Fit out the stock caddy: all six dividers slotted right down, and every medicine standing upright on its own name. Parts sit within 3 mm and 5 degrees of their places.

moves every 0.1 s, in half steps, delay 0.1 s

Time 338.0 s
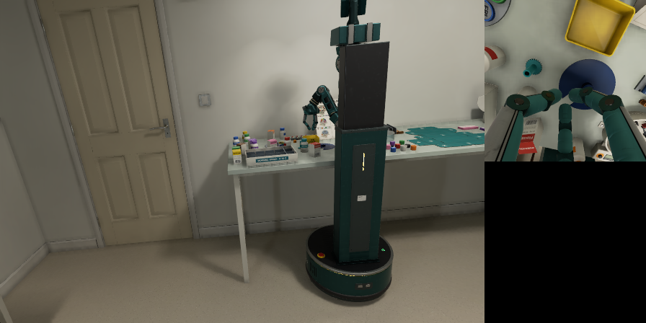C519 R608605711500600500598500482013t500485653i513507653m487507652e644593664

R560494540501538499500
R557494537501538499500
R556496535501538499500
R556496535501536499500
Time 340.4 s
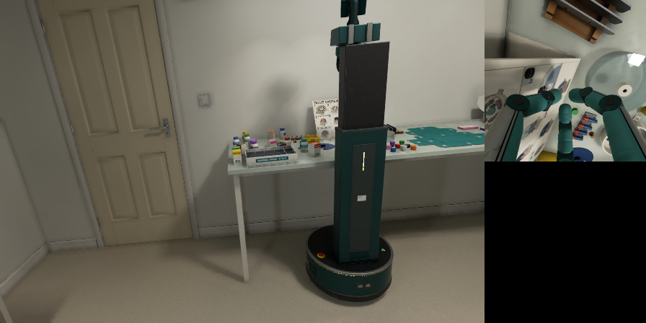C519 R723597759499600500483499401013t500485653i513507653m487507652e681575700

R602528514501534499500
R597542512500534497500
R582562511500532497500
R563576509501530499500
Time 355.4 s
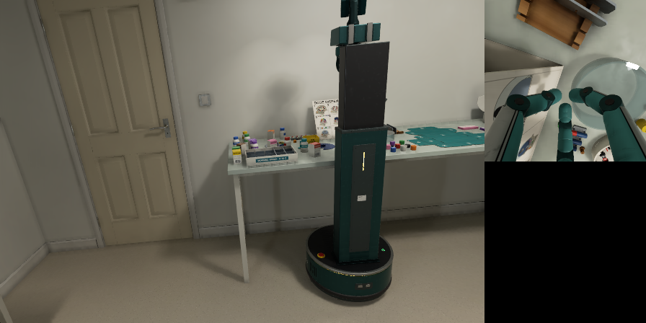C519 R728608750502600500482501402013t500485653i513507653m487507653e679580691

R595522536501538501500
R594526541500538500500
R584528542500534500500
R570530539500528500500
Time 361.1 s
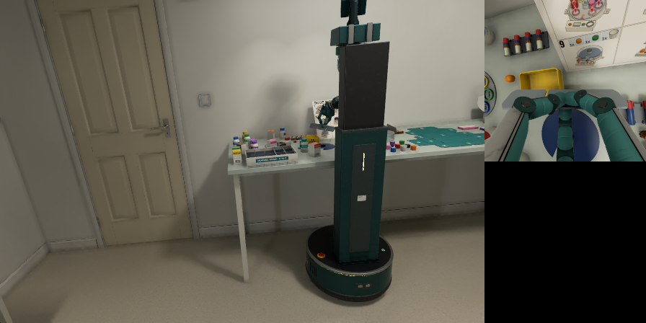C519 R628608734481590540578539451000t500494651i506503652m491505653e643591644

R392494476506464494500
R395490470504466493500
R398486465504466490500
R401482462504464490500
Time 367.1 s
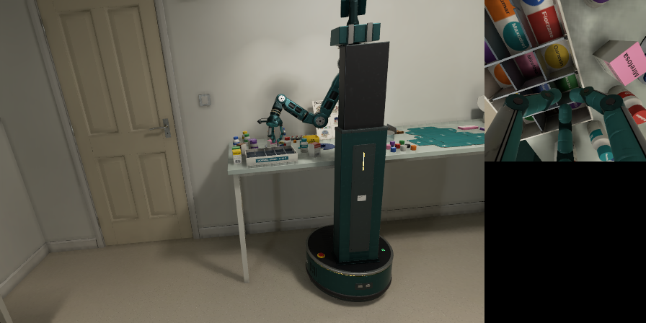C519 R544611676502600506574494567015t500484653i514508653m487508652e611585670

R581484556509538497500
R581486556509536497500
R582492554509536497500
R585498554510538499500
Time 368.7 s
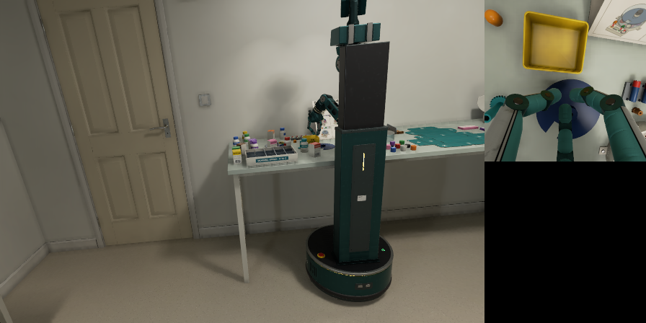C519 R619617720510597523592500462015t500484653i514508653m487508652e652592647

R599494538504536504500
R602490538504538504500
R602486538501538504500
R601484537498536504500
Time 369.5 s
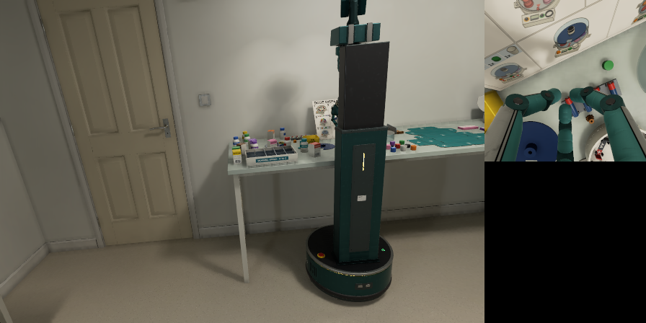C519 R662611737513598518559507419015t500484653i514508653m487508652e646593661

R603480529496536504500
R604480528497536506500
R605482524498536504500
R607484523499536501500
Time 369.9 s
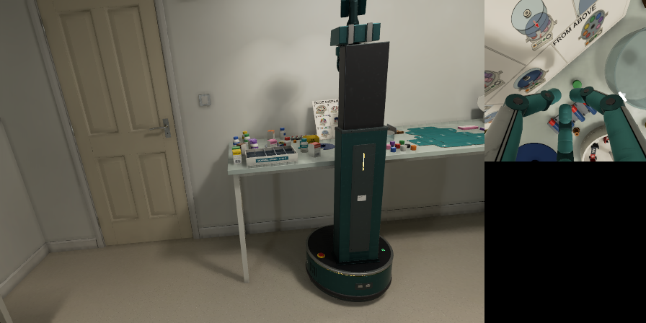C519 R685607744512598512535507407015t500484653i514508653m487508652e655591676

R607488520501536501500
R609490515501536501500
R607494514501536501500
R607500514501536501500
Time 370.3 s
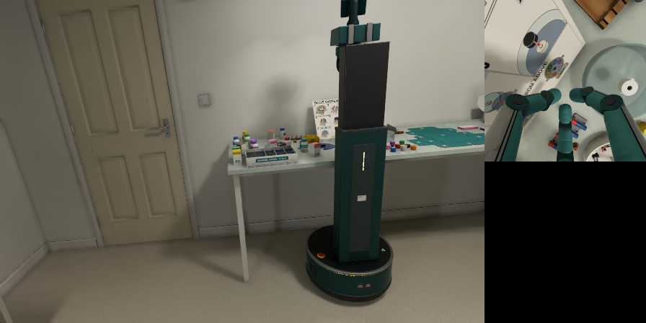C519 R708604748512599509509508401015t500484653i514508653m487508652e667587685

R607506517501536501500
R607510520501536501500
R607516525500536503500
R604520528500536503500
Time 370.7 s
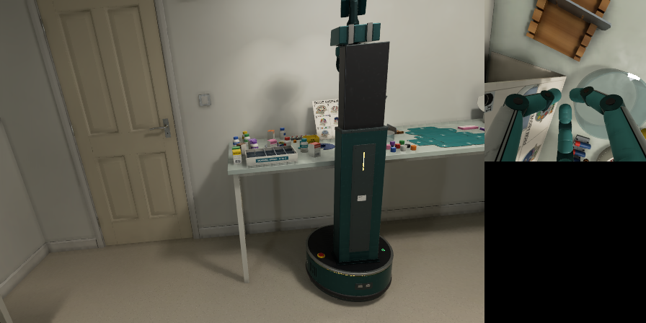C519 R731605752512599506481508402015t500484653i514508653m487508652e679580692

R601524531500536503500
R597530532500536503500
R584534530499530501500
R569536526499524499500
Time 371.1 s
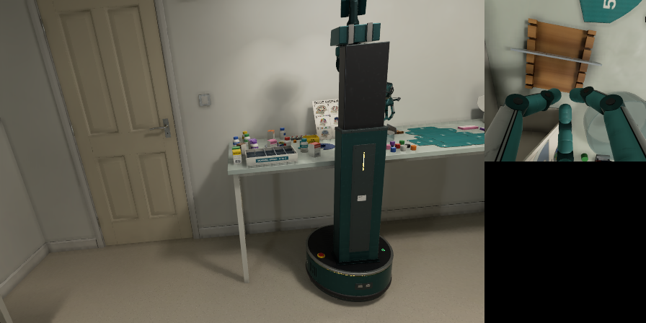C519 R754611758509600502455505411015t500484653i514508653m487508652e692569700

R545534518499516499500
R522530512501508499500
R508518506501504499500
hold
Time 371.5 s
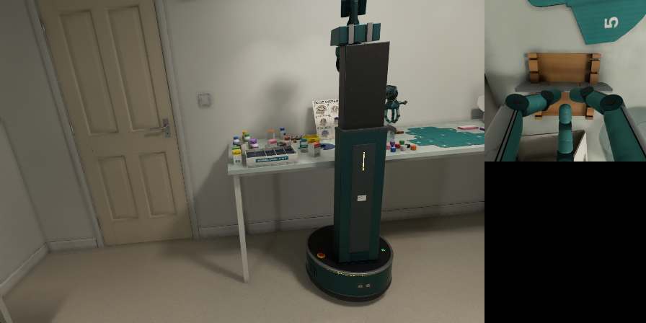C519 R764618762508600499444504417015t500484653i514508653m487508652e699557706

hold
hold
hold
hold
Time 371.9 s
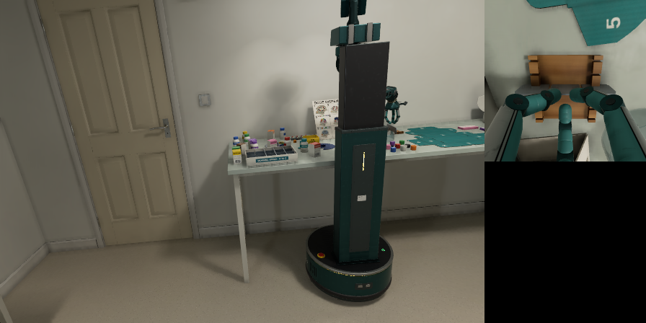C519 R765618763509600499443504418015t500484653i514508653m487508652e699557706

R500510500
R500522500
R500536500
R500540500t500503500i497498500m502499500
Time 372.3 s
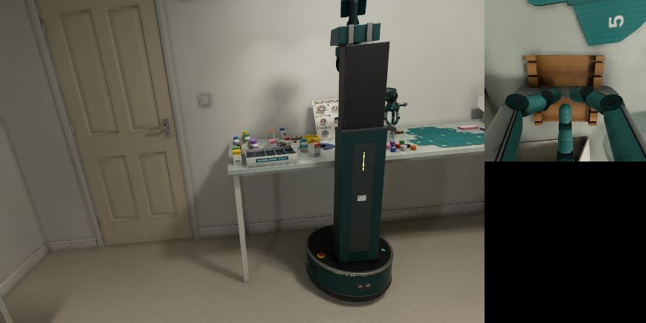C519 R765622763509600499443504418015t500484653i514508653m487508652e699557706

R500528500t500505500i495497500m504498500
R500512500t500505500
Rt500505500i495497500m504497500
Rt500505500i495497500m501500500
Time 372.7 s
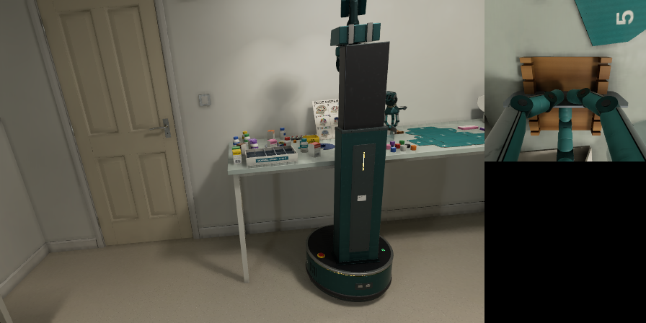C519 R765627763509600499443504418007t500489653i510506653m489506653e701555707

R497494500t500506500i495497500
R497488500t500503498i496498497m504497497
R499480501t500505496i493496494m509495495
R499476501t500506495i491495493m511494494
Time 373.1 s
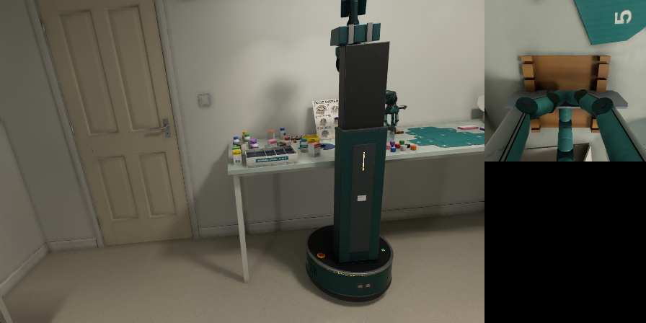C519 R764625763509600500443504418003t500492653i507504653m489506653e700556707

R497482500
Rt500506497
R500500500
hold
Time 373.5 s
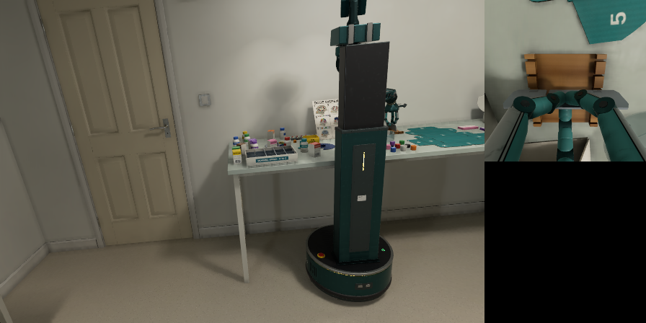C519 R764622763509600500443505418001t500492652i507504652m490506652e699557706

hold
R496484496t500508496i489494493m513492493
R490466490500498500500t500516490i479488484m523487484
R479454475501492501500t500525483i469482473m533481473
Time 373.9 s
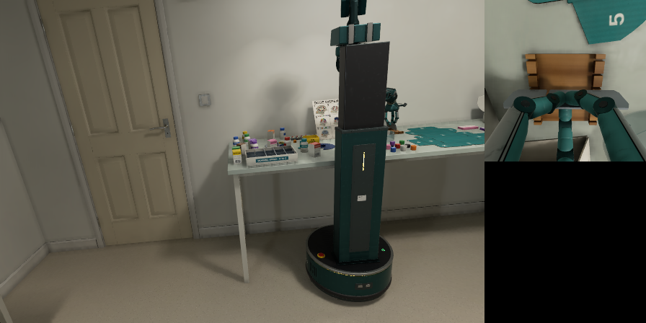C519 R764620762509600500444505418001t500493652i506504652m490506652e699558706

R467450462503486503500t500526482i468482471m533481471
R449448446501482504500m533481471
R435446438501478504500
R425448433503474506500
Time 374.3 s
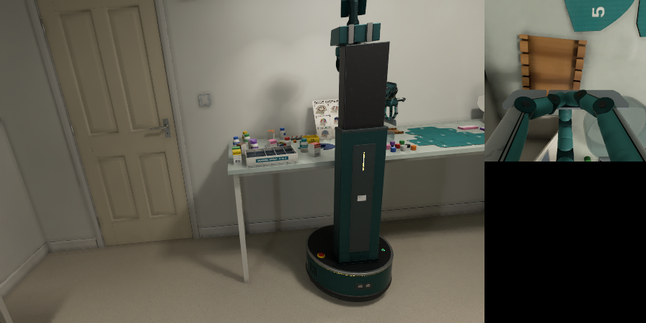C519 R755609753507600502453505412000t500494651i505503651m491505652e693568698

R420454436501472507500
R414460444501470507500
R411464452501470507500
R412470465501470507500
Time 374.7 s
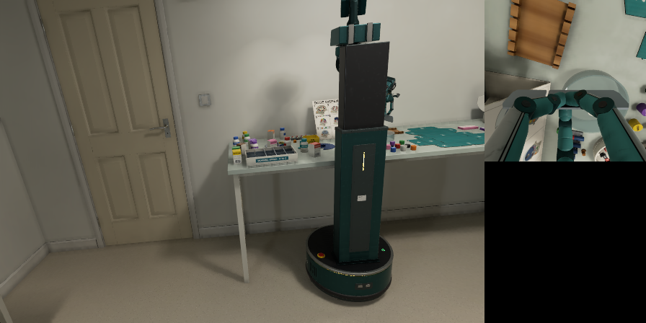C519 R738599740503600506472506404000t500494651i505503651m491505652e686578689

R411478479501472507500
R405484493500470508500
R398490503500470508500
R392498514500468508500
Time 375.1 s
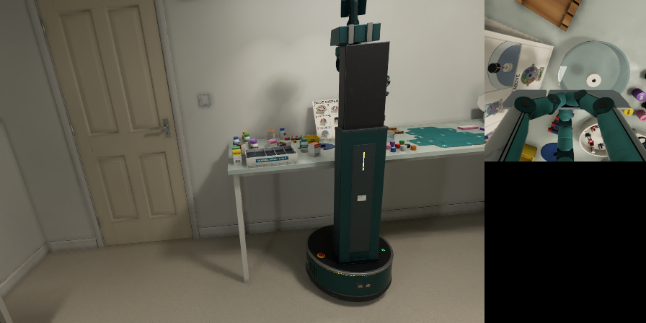C519 R718595736498600507493507400000t500494651i505503651m491505652e680582685

R389504520503468509500
R389510520503468509500
R391518516503468509500
R392524509504468510500
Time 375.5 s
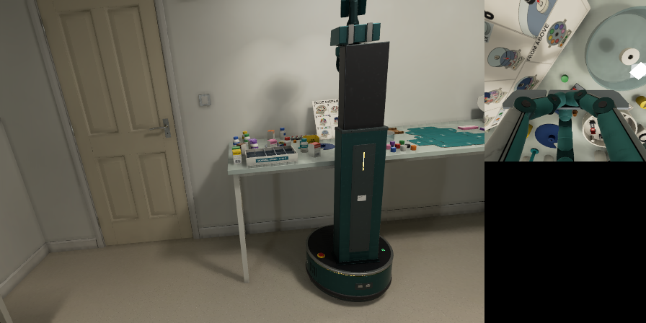C519 R694596739492599507516508402000t500494651i505503651m491505652e670586685

R394526499507468510500
R396530486507470510500
R396532478508470509500
R397532471508468509500
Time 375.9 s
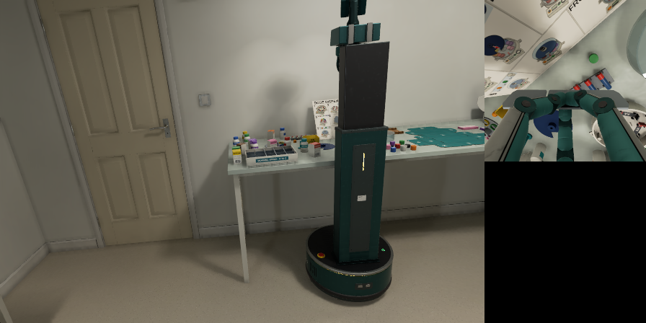C519 R671602737484598508538514408000t500494651i505503651m491505652e659590678

R400532465510468507500
R402530461510470507500
R401526459510470507500
R398524459511468506500
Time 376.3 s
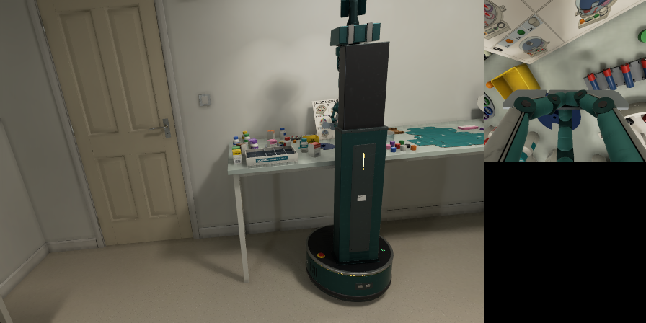C519 R649609729477597510557522421000t500494651i505503651m491505652e647593663

R399518461511468503500
R398510465511468503500
R393502472510466502500
R393494477508466500500
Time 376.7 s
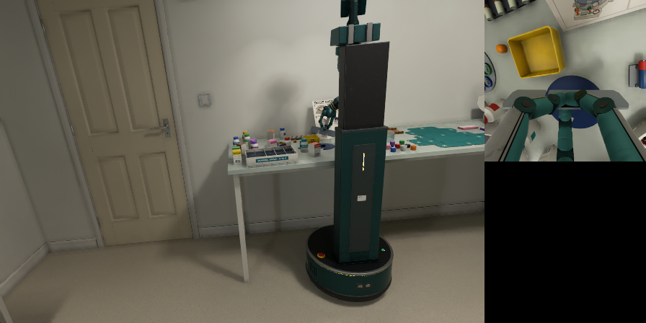C519 R626612721473595511574529439000t500494651i505503651m491505652e642592647

R392486482509464497500
R391480487509464497500
R391474490507464496500
R390470489506464494500
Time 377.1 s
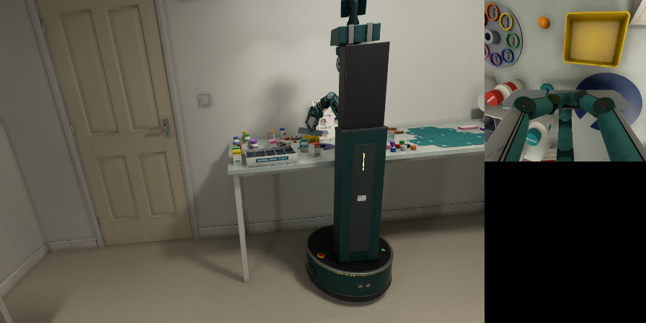C519 R603609716473596510588529463000t500494651i505503651m491505652e649592647

R391468487506464494500
R394468482506464492500
R397470476506464492500
R402474466506464492500
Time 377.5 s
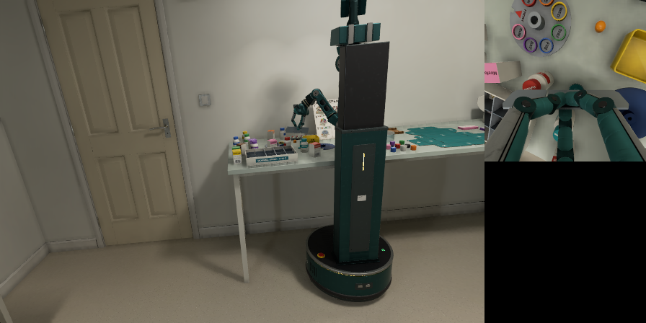C519 R580602712476597508596524490000t500494651i505503651m491505652e644593664

R406478459504464493500
R409480454503462492500
R414486450504462490500
R415492443504464490500
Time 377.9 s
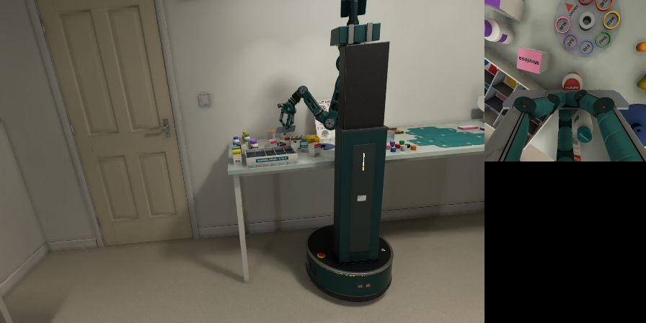C519 R561598702482598506597517518000t500494651i505503651m491505652e629591674

R418496437503464492500
R421500434503462492500
R424504434503462492500
R425510433502464493500
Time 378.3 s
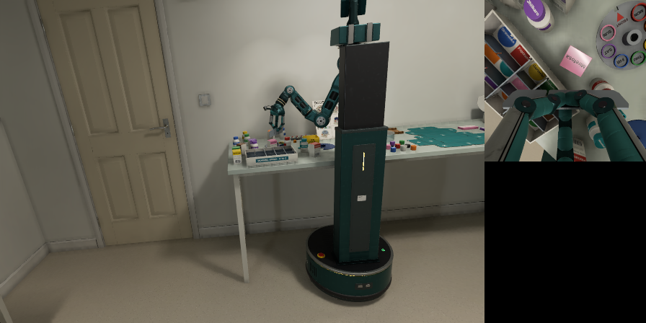C519 R543598688488599505589509544000t500494651i505503651m491505652e614586675

R427516434502464493500
R427520437500462494500
R427520437499462493500
R428524442499462493500
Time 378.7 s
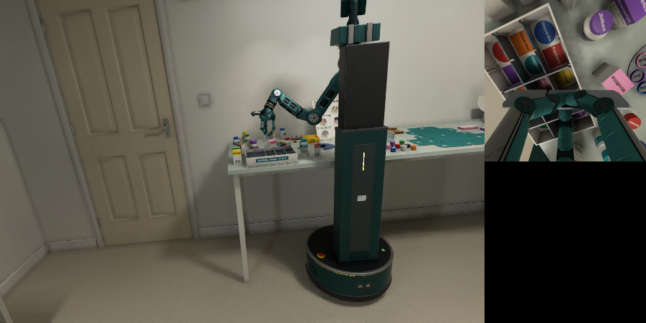C519 R528602674493600503574503567000t500494651i505503651m491505652e601580672

R428526447499464493500
R435530454497466494500
R443530460496470496500
R461530474497480497500
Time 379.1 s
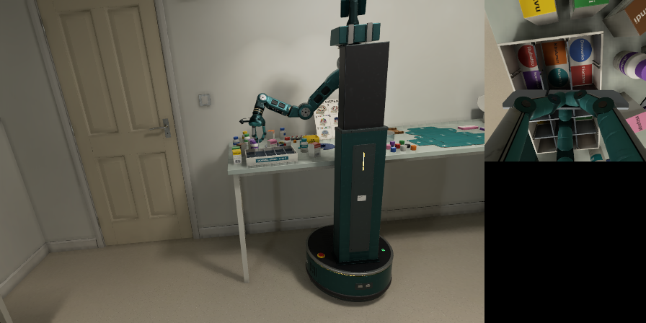C519 R513608662499600501553499585000t500494651i505503651m491505652e588570669

R476528487499488499500
R492518494
hold
R501500501
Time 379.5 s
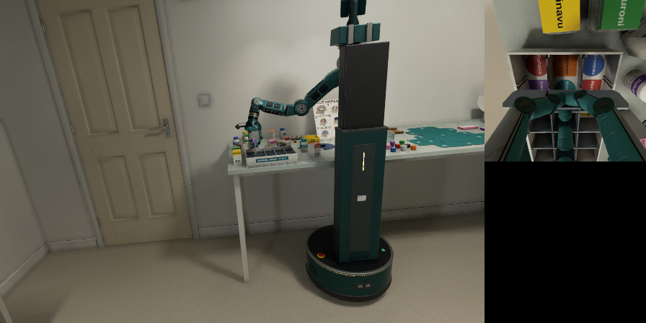C519 R509613659500600500546499589000t500494651i505503651m491505652e582564668

hold
R500502500
R499506499
R499514499
R499518499
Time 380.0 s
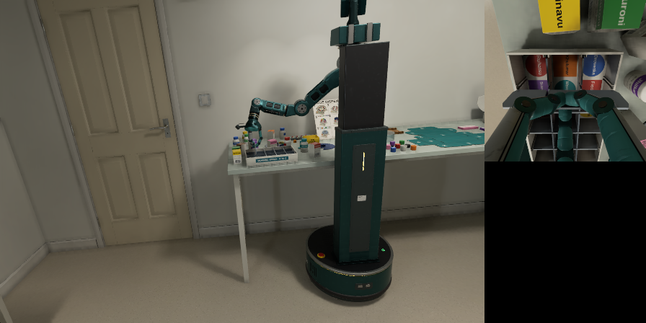C519 R509613659500600500547500588000t500494651i505503651m491505652e582564668

R500522500
R500530500
R500536500
R500538500
